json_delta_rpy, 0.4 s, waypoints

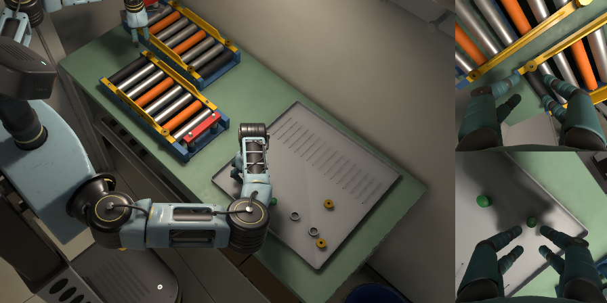R 491 -232 54, 0 0 -100, -67 75 0, 26, tips 19 -21 131, 19 21 131, -19 21 131, -19 -21 131. L 562 355 155, 0 0 -100, -53 -85 0, 34, tips 19 25 131, 19 -25 131, -19 -24 131, -19 24 131. Base. Camera -17 -666 1264, 37 38 -85, 72 -69 0

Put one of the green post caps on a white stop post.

{"right": {"position": {"x": -1.6, "y": 0.0, "z": -30.6}, "rotation": {"roll": 0.0, "pitch": 0.1, "yaw": -0.5}, "grip": 0.14, "thumb": {"thumb_x": 0.0, "thumb_y": 6.0, "thumb_z": 0.0}, "index": {"index_x": 0.0, "index_y": -5.0, "index_z": 0.0}, "middle": {"middle_x": 0.0, "middle_y": -5.0, "middle_z": 0.0}, "ring": {"ring_x": 0.0, "ring_y": 5.0, "ring_z": 0.0}}, "left": {"position": {"x": -0.1, "y": -0.1, "z": 0.1}, "thumb": {"thumb_x": 0.2, "thumb_y": 0.1, "thumb_z": 0.4}, "index": {"index_x": 0.0, "index_y": 0.4, "index_z": -0.1}, "middle": {"middle_x": 0.0, "middle_y": -0.2, "middle_z": 0.0}, "ring": {"ring_x": 0.0, "ring_y": 0.2, "ring_z": 0.0}}}
